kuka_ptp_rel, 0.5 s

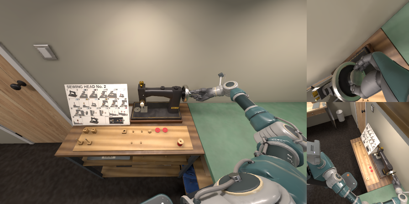R joints 24 70 -18 61 129 -71 61, 552 -462 217, 35 94 1, 49 -18 -85, 37, tips 12 20 124, 24 71 125, 6 74 125, -10 43 56, -22 42 51. Torso joints 728. Base. Head -21 44. Camera 130 -36 654, 68 -25 -69, -35 -94 0

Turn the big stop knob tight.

PTP_REL {A1 -0.13, A2 0.00, A3 0.05, A4 -0.04, A5 0.04, A6 -0.01, A7 -0.11}
GRIP(41.3)
SET_thumb({thumb_x -10.1, thumb_y -31.4, thumb_z 8.2})
SET_index({index_x 2.5, index_y 15.6, index_z 3.7})
SET_middle({middle_x 0.4, middle_y 18.3, middle_z 5.1})
